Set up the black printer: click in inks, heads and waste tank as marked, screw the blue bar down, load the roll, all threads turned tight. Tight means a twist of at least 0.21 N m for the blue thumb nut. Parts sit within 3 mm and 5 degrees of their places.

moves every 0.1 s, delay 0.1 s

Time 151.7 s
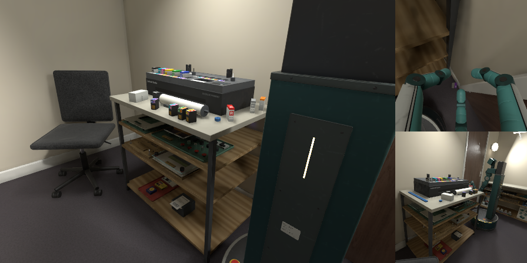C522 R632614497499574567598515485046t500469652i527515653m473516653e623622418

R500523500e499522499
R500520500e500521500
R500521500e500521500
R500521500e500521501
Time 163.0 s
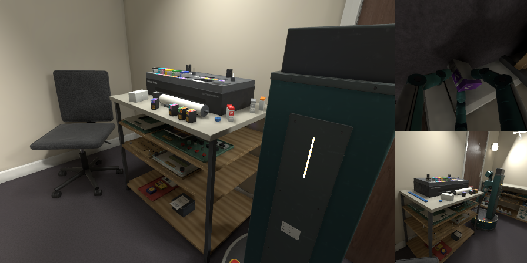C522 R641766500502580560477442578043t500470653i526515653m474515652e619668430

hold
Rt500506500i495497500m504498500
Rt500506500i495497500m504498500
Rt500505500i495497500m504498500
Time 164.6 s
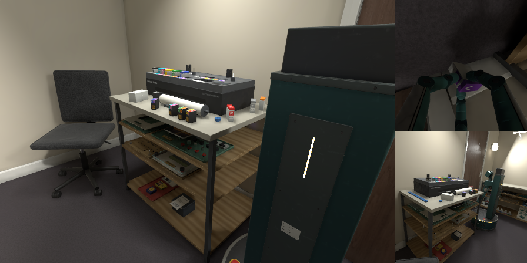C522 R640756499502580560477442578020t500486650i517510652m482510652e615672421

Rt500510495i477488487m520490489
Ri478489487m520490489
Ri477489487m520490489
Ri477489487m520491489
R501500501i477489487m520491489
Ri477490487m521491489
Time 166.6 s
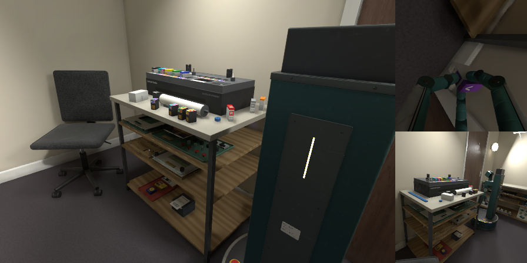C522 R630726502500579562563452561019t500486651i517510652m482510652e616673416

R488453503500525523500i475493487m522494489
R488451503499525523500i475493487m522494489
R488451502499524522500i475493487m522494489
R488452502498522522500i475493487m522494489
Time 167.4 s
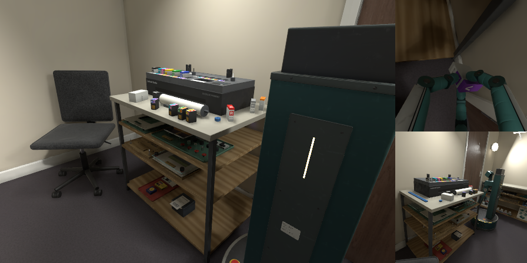C522 R621690504492578562599502510020t500486650i517510652m482510652e617673416

R496481500499508509500i475494486m522495489
Rt500507497i475494487m522495490
Ri475494487m522495490
Ri475494487m522496490
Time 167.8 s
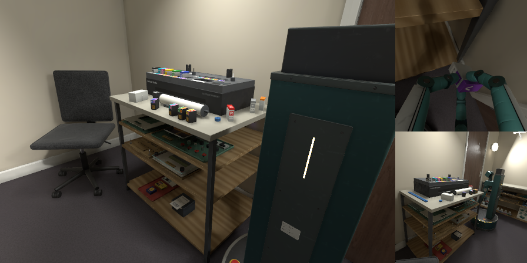C522 R619683504490578562599513500020t500486650i517510652m482510652e617673416

Ri475494487m522496490
R500498500t500506497i475494487m522496490
R500495500i475494487m522496489e500496500
R500491500i475495487m522496489e500491500
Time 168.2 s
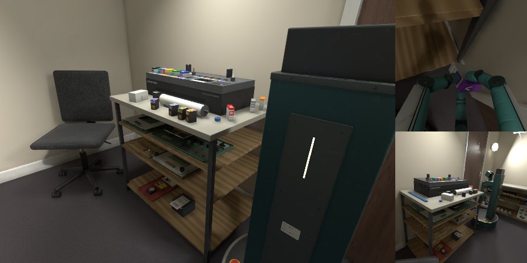C522 R619683504490578562599513500020t500486651i517510652m482510652e617672417

R500488500i475495486m522496489e500487499
R500486500i475495486m522496489e500485499
R500482500i474495486m522496489e500482499
R500479500i475495487m522496490e500479500
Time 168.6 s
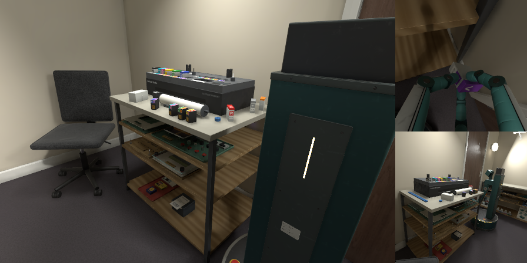C522 R619677504490578562599513500020t500486651i517510652m482510651e617666416

R500476500i475495487m522497490e501478501
R500473500i475495487m523497490e501478502
R500474500i475495487m523497490e501478502
R500476500i475495487m523497490e501478501
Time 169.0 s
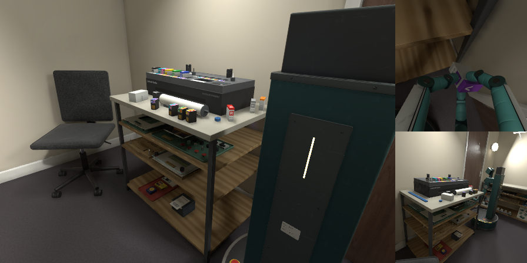C522 R619666504490578562599513500020t500486651i517510652m482510651e618657417

R500478500i475495487m523497490e500479500
R500479500i475495487m523497490e500479500
R500479500i475495487m523497490e500479499
R500478500i475495487m523497489e500478500
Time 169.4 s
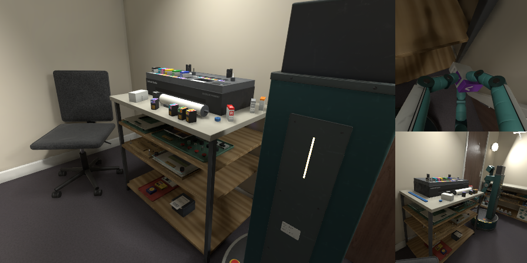C522 R619657504490578562599513500020t500486651i517510652m482510651e618648417

R500479500i475495487m523497489e500478499
R500478500i475495487m523497490e500478499
R500477499i475495487m523497490e500478499
R500478500i475495487m523497490e500478499
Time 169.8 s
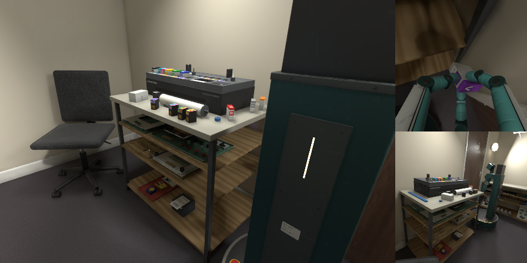C522 R619648504490578562599513500020t500486651i517510652m482510651e618639417

R500478500i475495487m523497490e500478500
R500478500i475495487m523497490e500478500
R500478500i475495487m523497489e500478499
R500477500i475495487m523497489e500478500
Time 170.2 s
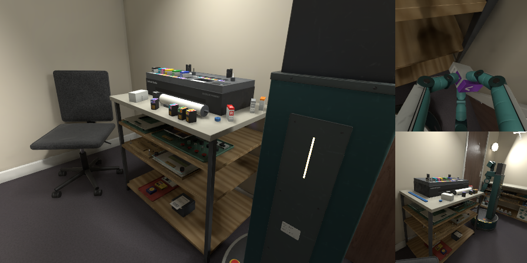C522 R619639504490578562599513500020t500486651i517510652m482510651e618630417

R500478500i475495487m523497489e500479500
R500478500i475495487m523497490e500479500
R500479500i475495487m523497490e500479499
R500479500i475495487m523497490e500479499
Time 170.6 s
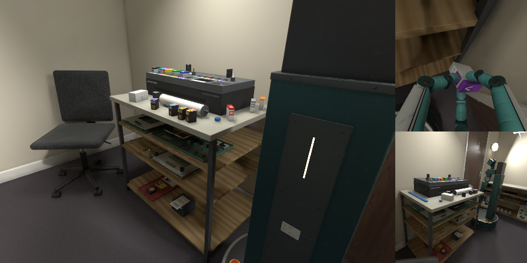C522 R619629504490578562599513500020t500486651i517510652m482510651e618621417

R500478499i475495487m523497490e500478500
R500478500i475495487m523497490e500478499
R500477500i475495487m523497489e500478500
R500478500i475495487m523497489e500479500
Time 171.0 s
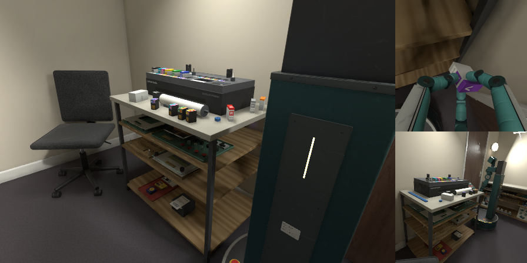C522 R619621504490578562599513500020t500486651i517510652m482510651e618612417

R500479500i475495487m523497490e500479499
R500478500i475495487m523497490e500478499
R500478500i475495487m523497490e500478499
R500478500i475495487m523497490e500478500
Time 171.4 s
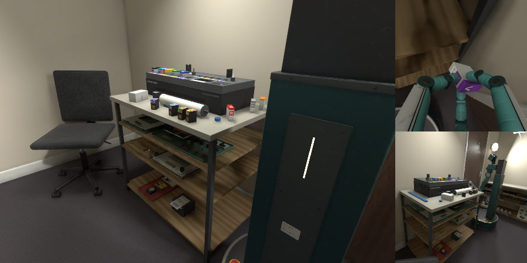C522 R619612504490578562599513500020t500486651i517510652m482510651e618602417

R500478500i475495487m523497490e500478500
R500477500i475495487m523497489e500478500
R500477499i475495487m523497489e500478500
R500477499i475495487m523497489e500478500
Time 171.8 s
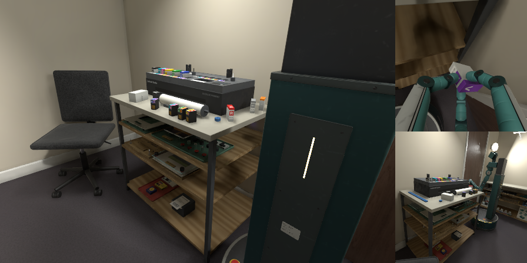C522 R619603504490578562599513500020t500486651i517510652m482510651e618593417

R500478500i475495487m523497490e500478500
R500478500i475495487m523497490e500478500
R500478500i475495487m523497490e500478500
R500477500i475495487m523497490e500478500
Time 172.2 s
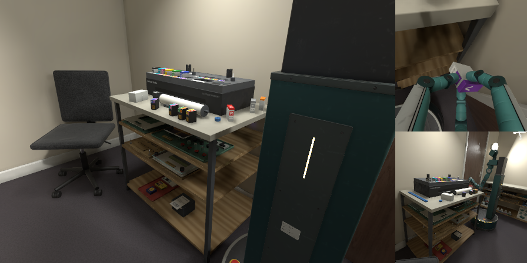C522 R619593504490578562599513500020t500486651i517510652m482510651e618584417

R500479500i475495487m523497490e500479499
R500482500i475495487m523497489e500479498
R500486500i475495487m523497489e499480497
R500488500i475495487m523497489e499485498
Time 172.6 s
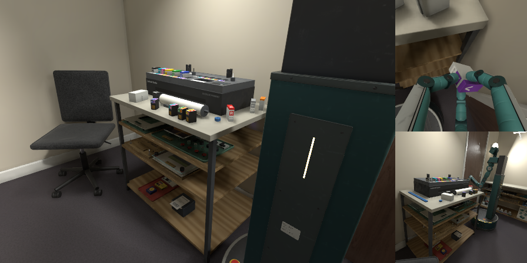C522 R619586504490578562599513500020t500486651i517510652m482510651e617575417

R500492500i475495487m523497490e500491499
R500495500i475495487m523497490
Ri475495487m523497490
Ri475495487m523497490
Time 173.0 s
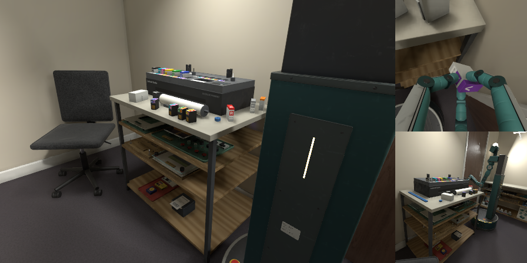C522 R619584504490578562599513500020t500486651i517510652m482510651e617573416

Ri475495487m523497490
Ri475495487m523497489
Ri475495487m523497489
Ri475495487m523497490
R501496499i475495487m523497490e500496499
R500491499i475495487m523497490e500491499
R500487500i475495487m523497490e500487499
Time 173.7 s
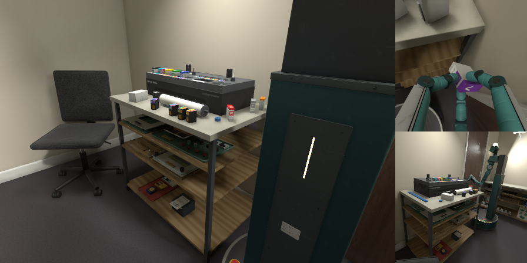C522 R620582504490578562599513500020t500486651i517510652m482510651e617571416

R500484500i475495487m523497490e500484500
R500480500i475495487m523497489e500481500
R500476500i475495487m523497489e501479501
R500473500i475495487m523497489e501478502
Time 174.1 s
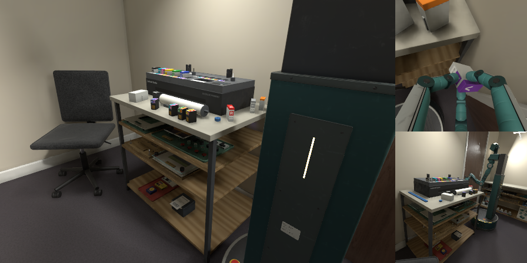C522 R619574504490578562599513500020t500486651i517510652m482510651e617564417

R500474500i475495487m523497490e501478502
R500477500i475495487m523497490e500478500
R500478500i475495487m523497490e500478500
R500477500i475495487m523497490e500478500
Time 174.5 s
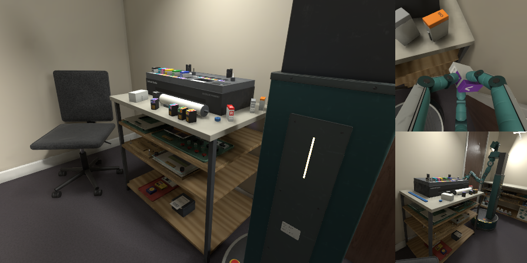C522 R620564504490578562599513500020t500486651i517510652m482510651e618555417

R500477499i475495487m523497490e500478500
R500477499i475495487m523497489e500478500
R500479500i475495487m523497489e500478499
R500478500i475495487m523497490e500478500
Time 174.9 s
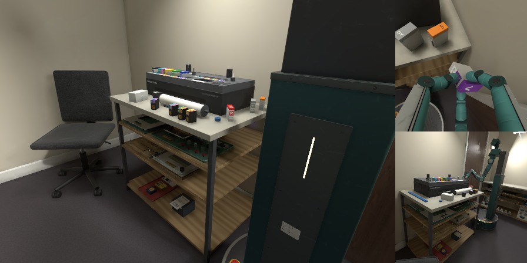C522 R620554504490578562599513500020t500486651i517510652m482510651e618545417

R500479500i475495487m523497490e500478499
R500477500i475495487m523497490e500478500
R500478500i475495487m523497490e500478500
R500477500i475495487m523497490e500478500
